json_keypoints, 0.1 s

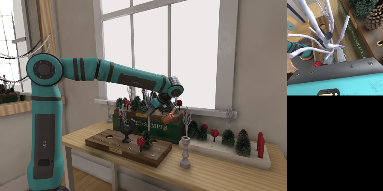R 545 -183 209, 0 70 -72, 100 0 0, 12. Camera -162 -694 445, 78 60 -15, 61 -79 -2
{"arm": {"points": [544.9, -266.8, 295.3, 529.1, -183.2, 209.1, 561.4, -183.3, 209.2]}}

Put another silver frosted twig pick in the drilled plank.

{"arm": {"points": [557.7, -222.9, 265.4, 534.1, -141.5, 179.3, 562.6, -138.3, 179.3]}}
